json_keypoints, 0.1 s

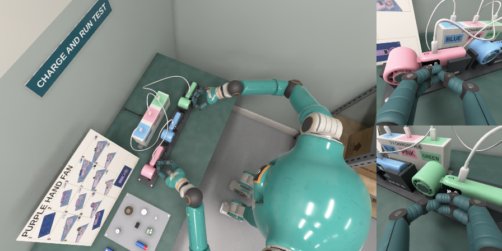R 568 -261 53, 73 39 -56, 46 -89 0, 0, tips 0 -7 129, 12 2 130, -12 3 130. L 557 95 61, 83 -30 -46, -33 -94 1, 0, tips 0 4 144, 12 -3 145, -12 -5 146. Base. Camera 381 189 1012, 15 -31 -94, -90 -44 1
{"right": {"points": [479.8, -307.6, 120.1, 563.1, -252.3, 53.0, 572.4, -270.1, 53.0], "thumb": [0.0, -6.5, 129.0], "index": [11.5, 2.3, 130.3], "middle": [-11.5, 2.7, 130.2]}, "left": {"points": [457.2, 130.6, 116.6, 554.0, 85.3, 61.1, 560.6, 104.2, 60.8], "thumb": [0.0, 4.3, 143.8], "index": [11.5, -2.9, 145.2], "middle": [-11.5, -5.2, 145.5]}, "base": [0.0, 0.0, 0.000]}

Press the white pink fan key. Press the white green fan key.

{"right": {"points": [472.5, -307.9, 120.2, 555.6, -252.5, 53.0, 565.0, -270.2, 52.9], "thumb": [0.0, -5.8, 128.2], "index": [11.5, 3.0, 130.2], "middle": [-11.5, 2.2, 130.0]}, "left": {"points": [449.7, 130.4, 116.7, 546.6, 85.2, 61.1, 553.1, 104.1, 60.8], "thumb": [0.0, 3.0, 143.5], "index": [11.5, -3.4, 145.6], "middle": [-11.5, -5.1, 145.5]}, "base": [0.1, 0.0, 0.000]}
